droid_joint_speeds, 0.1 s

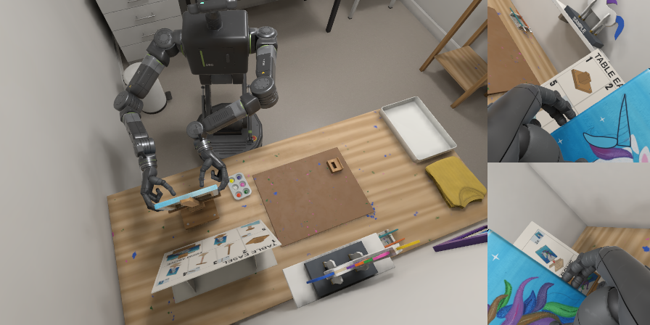R joints 74 35 -52 75 -141 34 -66, 771 -173 221, 57 79 -21, 79 -60 -14, 50, tips 15 14 125, 24 79 125, 6 80 125, -10 40 66, -21 39 60. L joints 106 -1 -107 69 -152 88 12, 720 -14 221, 95 -24 -21, -21 -97 14, 50, tips 15 -15 124, 24 -79 125, 6 -79 125, -10 -40 66, -21 -40 59. Torso joints 198. Base. Camera 1066 105 1145, -43 0 -90, 2 100 -1

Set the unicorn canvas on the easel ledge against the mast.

[-0.03, 0.10, 0.06, 0.02, -0.10, 0.11, 0.09, 0.58, 0.000, 0.000, 0.000, 0.000, 0.000, 0.000, 0.000, 0.000, 0.000, 0.000, 0.000, 0.000, 0.000, 0.000, 0.000, 0.02, 0.15, -0.01, 0.25, 0.04, 0.17, 0.04, 0.58, 0.000, 0.000, 0.000, 0.000, 0.000, 0.000, 0.000, 0.000, 0.000, 0.000, 0.000, 0.000, 0.000, 0.000, 0.000, 0.000, 0.000, 0.000, 0.00]
